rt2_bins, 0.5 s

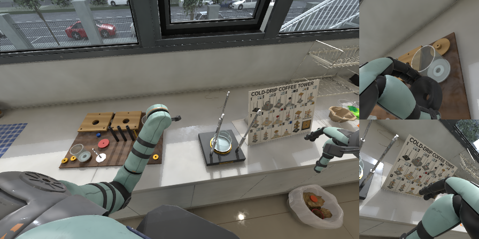R 398 -227 1117, 0 0 -100, 100 0 0, 81, tips 13 -10 103, 18 89 104, 3 90 105. L 421 295 945, 1 0 -100, -53 -85 0, 51, tips 13 -7 105, 18 -70 105, 3 -71 105. Base. Head 22 45. Camera 93 30 1455, 62 27 -74, 38 -93 -2

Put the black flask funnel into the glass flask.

0 128 128 128 128 128 128 0 128 128 128 128 128 128 128 128 128 128 88 152 129 128 56 140 128 128 128 128 128 128 128 128 128 128 128 128 128 128
